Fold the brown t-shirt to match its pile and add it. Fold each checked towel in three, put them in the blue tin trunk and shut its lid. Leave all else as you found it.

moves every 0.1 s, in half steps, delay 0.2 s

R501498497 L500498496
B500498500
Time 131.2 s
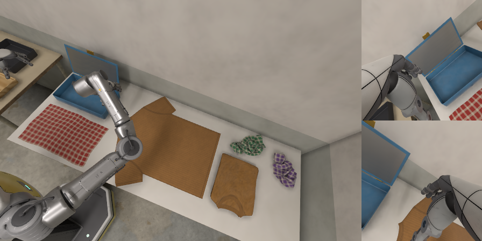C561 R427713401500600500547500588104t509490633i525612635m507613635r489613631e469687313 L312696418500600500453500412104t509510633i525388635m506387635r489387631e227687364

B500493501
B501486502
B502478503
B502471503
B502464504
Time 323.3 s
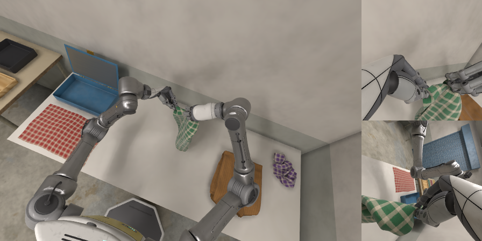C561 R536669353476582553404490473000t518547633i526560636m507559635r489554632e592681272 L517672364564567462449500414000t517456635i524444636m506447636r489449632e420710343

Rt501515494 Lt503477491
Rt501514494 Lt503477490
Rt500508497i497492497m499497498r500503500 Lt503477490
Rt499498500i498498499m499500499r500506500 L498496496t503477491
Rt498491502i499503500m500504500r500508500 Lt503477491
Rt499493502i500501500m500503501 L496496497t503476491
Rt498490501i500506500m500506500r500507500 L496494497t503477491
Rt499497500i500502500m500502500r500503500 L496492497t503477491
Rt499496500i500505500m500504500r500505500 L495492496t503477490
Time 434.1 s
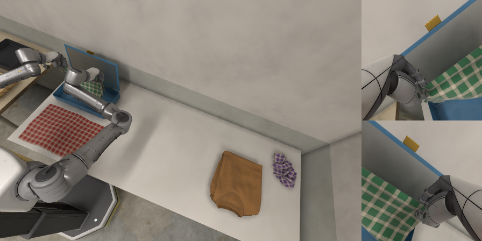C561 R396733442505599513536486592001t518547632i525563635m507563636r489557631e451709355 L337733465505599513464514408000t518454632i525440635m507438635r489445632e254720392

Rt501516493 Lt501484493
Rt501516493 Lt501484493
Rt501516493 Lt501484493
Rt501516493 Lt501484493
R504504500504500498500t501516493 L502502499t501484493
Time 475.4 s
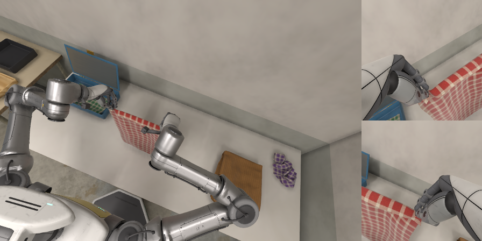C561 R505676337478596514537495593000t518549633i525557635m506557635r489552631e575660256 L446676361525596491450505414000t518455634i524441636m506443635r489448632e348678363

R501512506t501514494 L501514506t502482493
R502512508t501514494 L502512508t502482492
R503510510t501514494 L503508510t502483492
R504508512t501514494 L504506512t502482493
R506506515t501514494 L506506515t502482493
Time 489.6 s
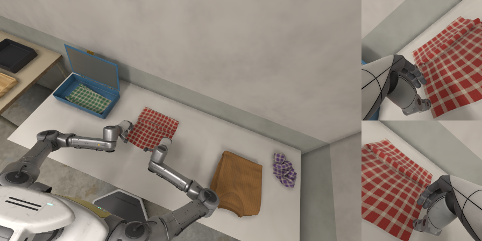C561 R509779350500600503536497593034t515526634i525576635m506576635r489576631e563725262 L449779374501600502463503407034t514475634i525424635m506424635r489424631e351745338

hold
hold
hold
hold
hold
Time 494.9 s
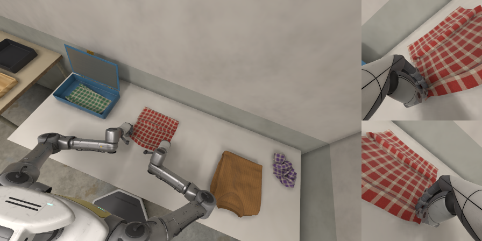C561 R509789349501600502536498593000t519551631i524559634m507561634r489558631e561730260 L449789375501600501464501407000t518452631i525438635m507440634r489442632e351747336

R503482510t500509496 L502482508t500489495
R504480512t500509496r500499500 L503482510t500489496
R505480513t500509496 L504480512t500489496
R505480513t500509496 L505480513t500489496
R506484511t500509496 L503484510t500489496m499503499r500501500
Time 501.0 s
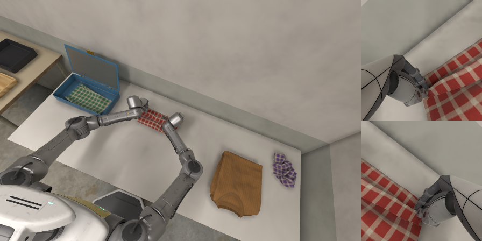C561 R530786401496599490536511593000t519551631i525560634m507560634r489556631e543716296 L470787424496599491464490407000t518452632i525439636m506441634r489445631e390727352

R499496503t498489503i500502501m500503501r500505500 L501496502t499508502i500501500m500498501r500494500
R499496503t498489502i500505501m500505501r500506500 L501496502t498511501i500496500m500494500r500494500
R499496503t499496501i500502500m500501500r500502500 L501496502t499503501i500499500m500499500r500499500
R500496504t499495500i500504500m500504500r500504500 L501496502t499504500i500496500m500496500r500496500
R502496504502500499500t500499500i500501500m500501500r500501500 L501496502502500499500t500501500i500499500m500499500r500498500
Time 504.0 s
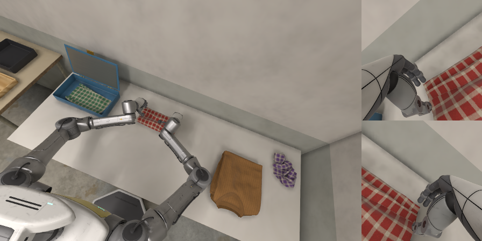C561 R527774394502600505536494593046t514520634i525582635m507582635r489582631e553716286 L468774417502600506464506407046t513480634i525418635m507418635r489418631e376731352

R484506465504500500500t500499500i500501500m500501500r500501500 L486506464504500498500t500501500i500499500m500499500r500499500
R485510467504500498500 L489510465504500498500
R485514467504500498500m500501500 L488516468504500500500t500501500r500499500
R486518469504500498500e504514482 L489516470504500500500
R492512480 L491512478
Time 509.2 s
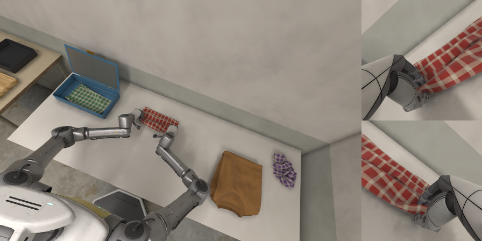C561 R522790381504599511536488593015t517538633i524567634m507571635r489567631e554729274 L463790406504599511464512407009t517458631i524435633m506431634r489432631e369742344

R500500500t500513495i499492498m500495499 Lt499493498i499507498m500503500r500503500
Rt500510496 Lt499492498m500503500r500502500
Rt500509497i500494498m500497499r500498500 L498500501t500492497i499508498m500503500r500502500
Rt500509497i500493498 Lt500491497i499509498m500504500r500502500
Rt500510497m500497500 Lt500491496i499510497r500502500
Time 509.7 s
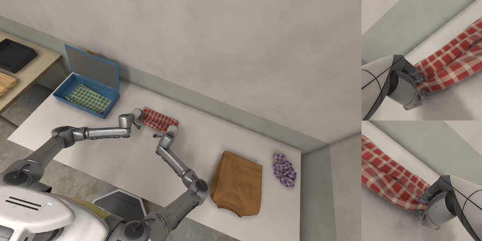C561 R522790381504599511536488593001t518547630i524562633m507566633r489565631e554729274 L464790406504599512464512407002t518454630i524436634m506435633r489436631e369741344

Rt500510496m500496499r500498500 L499500498t500490496m500504499r500502500
R498498501t500511496i499492497 Lt500489496i499510497r500502500
Rt500511496m499495499r500498500 Lt500489496
Rt500511496i498491497 Lt500488496i499511497m500504499r500502500
Rt500511495r500499500 Lt500488496
Rt500512495i498490497r500499500 Lt500487495i499512496
Rt500512495m500496498 Lt501487495m499505498r500501500
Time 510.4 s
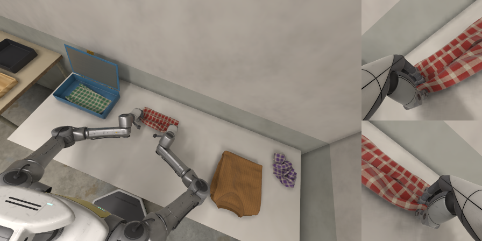C561 R522789381504599511536488593000t518547631i525562634m506565634r489562631e554729274 L464789406504599512464512407001t518454631i524437635m507437634r489439631e369741344

Rt500512495r500499500 Lt501487495r500501500
Rt501513495m500495499r500499500 Lt501487495
Rt501513495 Lt501487495m500505498r500501500
Rt501513495i499490497 Lt501487495
Rt501514494i499489496m500495498r500499500 Lt501487495i498513496
R500498500t501514494 L499500498t501486495
R500492500t501515494r500499500 L500494500t501486494
R501486502498500501500t501514494e503486510 L498488501498500501500t501486494i498513495m500506498r500501500
R502480504t501514494i498489496e505482513 L499482503t501485494
R500476504498500501500t501514494r500499500 L502478504497500499500t501485494
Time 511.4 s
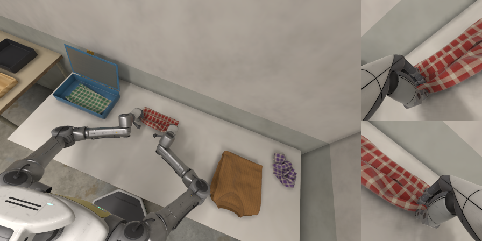C561 R522789381504599511536488593000t518547632i525561635m506561634r489559631e554729274 L464789407504599511464512407001t518454632i525437636m506438634r489442631e369741344

R501474506498500501500t501514494 L502474504496500502500t501485494i498513495r500501500
R504472507498500501500t501514494m500497499 L501470506496502502500t501485494
R505470509496500500500t501515494 L502470508t501485494
R504466512496500500500t501515494i498488496 L503468510496500502500t501485494
R503464514496500502500t501515494 L506464511t501485494
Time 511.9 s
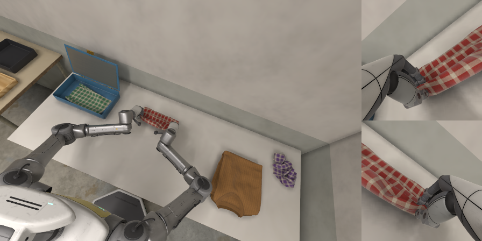C561 R523783383503600509536491593000t518547632i525561635m506560634r489558631e556724277 L464783408503600509464509407001t518455632i525438635m506438635r489443631e370738347

R504462516496500502500t501515494m500497499r500499500 L506462512496500500500t501485494
R506460517t501515493 L505460513496500500500t501485494
R506464515498500501500t501516493i498487495m500496498 L504464512t501485494e514472518
R501480506t501516493 L503480505t501484494
Rt501516493 Lt501484494
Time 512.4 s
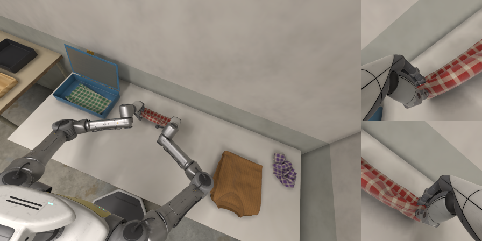C561 R524773387502600506536494593000t518547632i525561635m506560634r489557631e556718281 L466774412502600505464506407000t518455632i525438635m506438635r489443631e372733351

Rt501516493 Lt501484494i498514495
R499498498t501516493 Lt501484493m500507497r500501500
Rt501516493 Lt501484493
Rt501516493 L497498499t501484493
Rt501516493 Lt501484493
R499490503t501516493 L498490501t501484493
R502478508t501516493 L503478505t501484493
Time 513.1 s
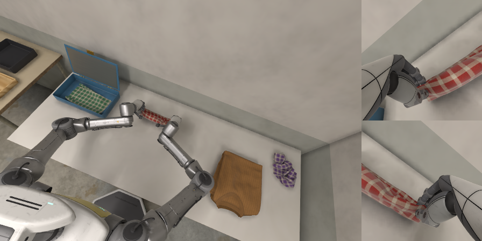C561 R525772388502600505536495593000t518547632i525561635m506560634r489557631e556717282 L466772412502600505464506407000t518454632i525438636m507438635r489444631e373731352

R505470513t501516493e498476517 L502468508t501484493
R506466512t501516493 L502466508t501484493
R505462509t501516493 L501464506t501484493
R501462506t501516493 L502462504t501484493
R500460504t501516493 L501458502t501484493
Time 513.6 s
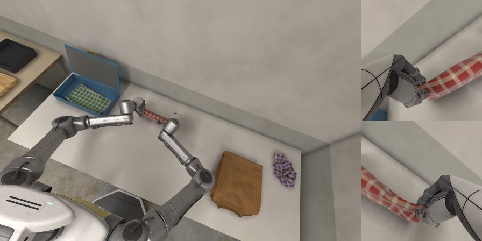C561 R526767391502600505536495593000t518547632i525561635m506560634r489557631e556712284 L467767414502600505464506407000t518454632i525438636m507438635r489444631e374728353

R502458504t501516493 L498458501t501484493
R500456500t501516493 L496458500t501484493
R494454497t501516493 L495454498t501484493
R487450497502500499500t501516493 L491450496t501484493
R482448496t501516493 L484448495503500501500t501484493
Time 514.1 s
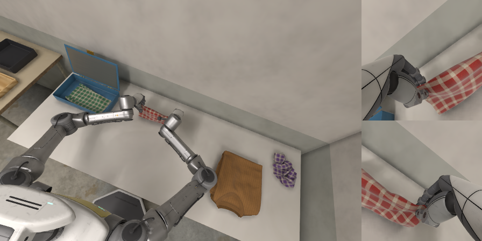C561 R526757392502600505536494593000t518547632i525561635m506560634r489557631e557707285 L467757415502600505464506407000t518454632i525438636m507438635r489444631e374723356

R478450496504500498500t501516493e499476512 L478450496504500500500t501484493e480478510
R476452497t501516493 L473452496504500498500t501484493
R473456496504500498500t501516493 L470456495504500498500t501484493
R468460494504500498500t501516493 L469462496t501484493
R461466495504500498500t501516493 L462466497504500498500t501484493
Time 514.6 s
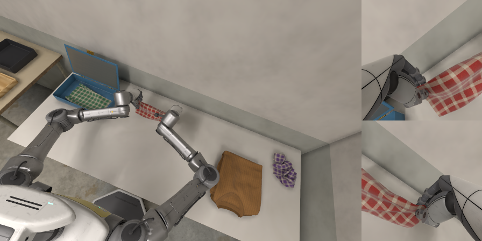C561 R522744392503600508536492593000t518547632i525561635m506560634r489557631e558701287 L463744415503600508464508407000t518454632i525438636m507438635r489444631e370718358

R455466496t501516493 L457466495t501484493
R450468494504500498500t501516493 L450468494504500498500t501484493
R445470494504498498500t501516493 L446472496t501484493
R445478497t501516493 L445478497503500501500t501484493
R446482501502500499500t501516493e473494530 L445480499503500501500t501484493
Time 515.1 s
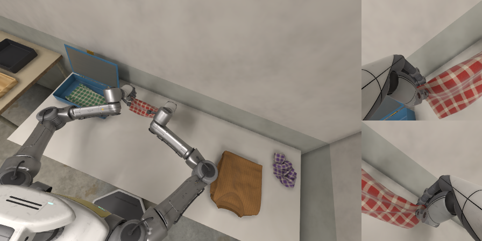C561 R512735391504599511536488592000t518547632i525561635m506560634r489557631e555699291 L452735414505599511464512407000t518454632i525438636m507438635r489444631e360716358

R447488503504500498500t501516493e471496531 L447488503502500499500t501484493
R447492503t501516493e470500529 L450492503502500499500t501484493e454492490
R450494503502500499500t501516493 L450496503502500499500t501484493e453492488
R448494504502500499500t501516493 L448494504502500499500t501484493
R448498504502500499500t501516493 L446494505502500499500t501484493
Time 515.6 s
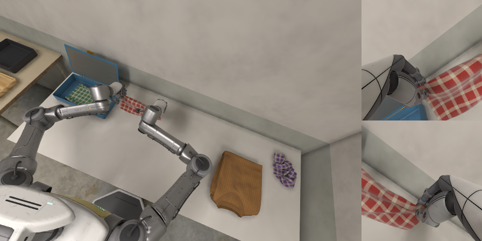C561 R497731392505599513535486592000t518547632i525561635m506560634r489557631e549698298 L438732415505599513464514408000t518454632i525438636m507438635r489444631e347714356

R447496507t501516493 L447496507t501484493
R447496507504500500500t501516493 L448496509502500499500t501484493
R446496508t501516493 L446496510t501484493
R446498510t501516493e458500528 L446496510t501484493
R447496511502500499500t501516493e455494530 L445496511502500499500t501484493
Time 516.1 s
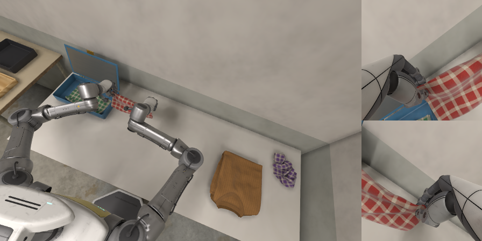C561 R485730394506599515535484592000t518547632i525561635m506560634r489557631e539699306 L426731417506599515464516408000t518454632i525438636m507438635r489444631e334712351

R459498508t501516493e465496523 L457498509t501484493
R479498502t501516493 Lt501484493
Rt501516493 L499498498t501484493
Rt501516493 L504498495501500502500t501484493
Rt501516493 L503498496t501484493
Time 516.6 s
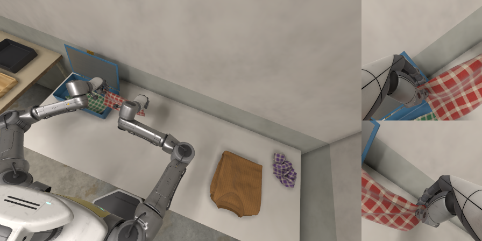C561 R471731397507598516535483592000t518547632i525561635m506560634r489557631e531699311 L412731420507598516464517408000t518454632i525438636m507438635r489444631e325711347

Rt501516493 Lt501484493
Rt501516493 Lt501484493
Rt501516493 Lt501484493
Rt501516493 Lt501484493
Rt501516493 L503496496t501484493
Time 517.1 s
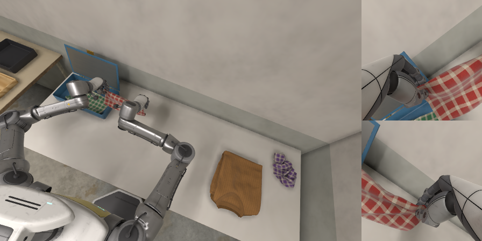C561 R472730397506598516535482592000t518547632i525561635m506560634r489557631e531699311 L412731420506598516464517408000t518454632i525438636m507438635r489444631e325711347

Rt501516493 Lt501484493
Rt501516493 Lt501484493
Rt501516493 Lt501484493
Rt501516493 Lt501484493
Rt501516493 Lt501484493
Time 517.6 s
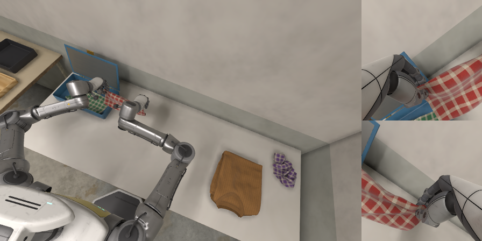C561 R472730397506598516535482592000t518547632i525561635m506560634r489557631e531699311 L413731420506598516464517408000t518454632i525438636m507438635r489444631e325711347

Rt501516493 Lt501484493
Rt501516493 Lt501484493 B500502500
Rt501516493 Lt501484493 B502508500
Rt501516493 L500498496t501484493 B503518500
Rt501516493 Lt501484493 B505528499
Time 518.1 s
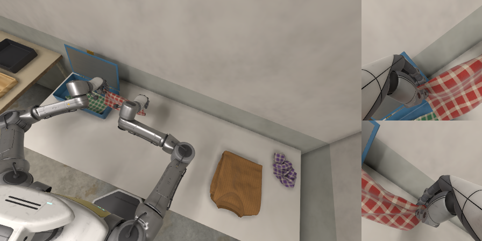C561 R471730397506598516535482592000t518547632i525561635m506560634r489557631e530699311 L412730420506598516464517408000t518454632i525438636m507438635r489444631e325711347

Rt501516493 Lt501484493 B507538499
Rt501516493 Lt501484493 B509546499
Rt501516493 Lt501484493 B510553500
Rt501516493 Lt501484493 B511558499
Rt501516493 Lt501484493 B511562499
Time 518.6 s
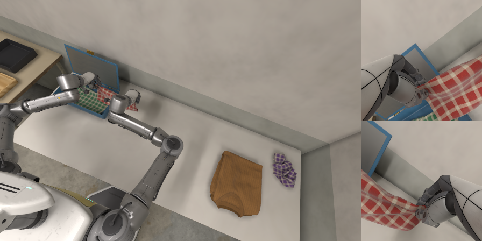C561 R456730407506598516536482592000t518547632i525561635m506560634r489557631e516699320 L397731430506598516464517408000t518454632i525438636m507438635r489444631e311711356

Rt501516493 Lt501484493 B512564499
Rt501516493 Lt501484493 B512565500
Rt501516493 Lt501484493 B512563499
Rt501516493 Lt501484493 B511561499
Rt501516493 Lt501484493 B510556499
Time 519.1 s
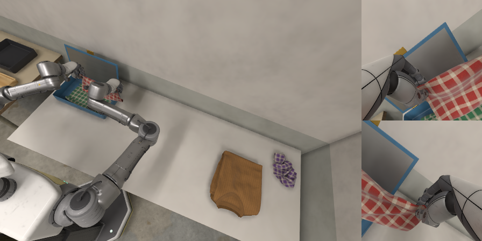C561 R426730425506598516536482592000t518547632i525561635m506560634r489557631e488699337 L368731448506598516464517408000t518454632i525438636m507438635r489444631e283711373

Rt501516493 Lt501484493 B509550499
Rt501516493 Lt501484493 B508542500
Rt501516493 Lt501484493 B506534500
Rt501516493 Lt501484493 B504524500
Rt501516493 Lt501484493 B503514500
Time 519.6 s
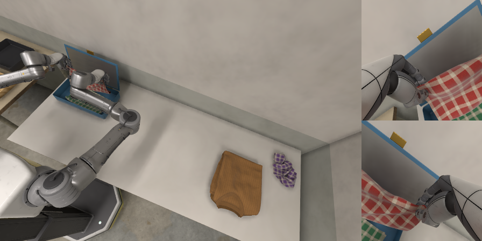C561 R404730439507598516536482592000t518547632i525561635m506560634r489557631e464699351 L345731462506598516464517408000t518454632i525438636m507438635r489444631e259711389

Rt501516493 Lt501484493
Rt501516493 Lt501484493
Rt501516493 Lt501484493
Rt501516493 Lt501484493
Rt501516493 Lt501484493
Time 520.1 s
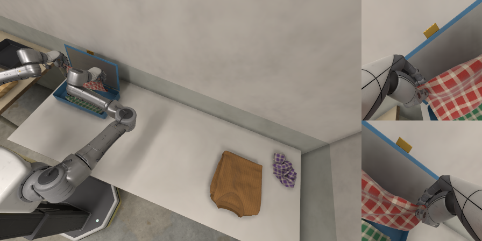C561 R400730441506598516536482592000t518547632i525561635m506560634r489557631e458699355 L341730464506598516463517409000t518454632i525438636m507438635r489444631e253711393

Rt501516493 Lt501484493
Rt501516493 Lt501484493
Rt501516493 Lt501484493
Rt501516493 Lt501484493
Rt501516493 Lt501484493
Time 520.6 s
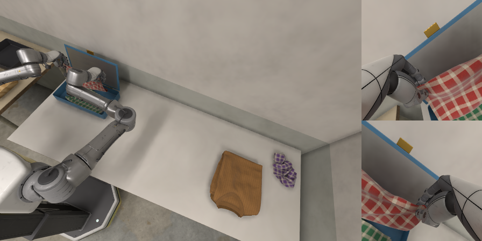C561 R399731441506598516536482592000t518547632i525561635m506560634r489557631e458699355 L340731465506598516464517408000t518454632i525438636m507438635r489444631e252711392

Rt501516493 Lt501484493
R500506504t501516493 L500506504507500496500t501484493
R501518511502500499500t501516493 L500518513517500494500t501484493
R500526513504500498500t501516493 L500526518520500492500t501484493
R500526513504500498500t501516493 L500526518522498491500t501484493
